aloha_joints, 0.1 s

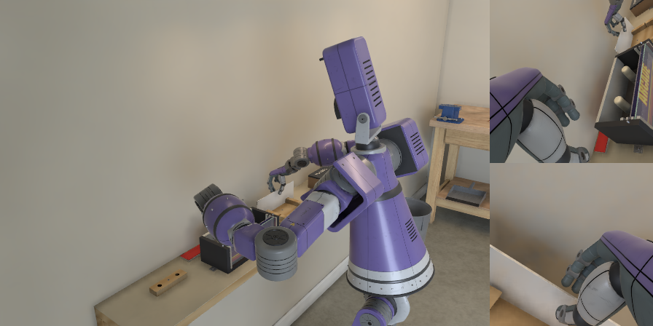R joints 74 56 -80 86 45 -44 47, 572 -303 101, 9 0 -100, 100 -1 9, 23, tips 15 28 124, 24 66 125, 6 66 125, -10 40 66. L joints 138 102 -126 121 109 -43 -45, 388 313 274, 36 -11 -93, -56 77 -31, 36, tips 16 -22 124, 23 -72 125, 6 -73 126, -10 -40 66. Torso joints 528. Base. Camera -498 1185 941, 60 -71 -36, -77 -64 -3
[2.413, 1.780, -2.199, 2.116, 1.909, -0.752, -0.783, 0.37, 0.016, -0.022, 0.124, 0.023, -0.072, 0.125, 0.006, -0.073, 0.126, -0.010, -0.040, 0.066, 1.284, 0.973, -1.393, 1.505, 0.788, -0.760, 0.829, 0.24, 0.015, 0.028, 0.124, 0.024, 0.066, 0.125, 0.006, 0.066, 0.125, -0.010, 0.040, 0.066, 0.528, 0.000, 0.000, 0.000]

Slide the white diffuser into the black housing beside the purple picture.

[2.413, 1.780, -2.199, 2.115, 1.909, -0.752, -0.783, 0.37, 0.015, -0.022, 0.124, 0.023, -0.072, 0.125, 0.006, -0.073, 0.126, -0.010, -0.040, 0.065, 1.284, 0.972, -1.392, 1.505, 0.788, -0.760, 0.829, 0.18, 0.015, 0.032, 0.124, 0.024, 0.063, 0.125, 0.006, 0.062, 0.125, -0.010, 0.040, 0.066, 0.528, 0.000, 0.000, 0.000]
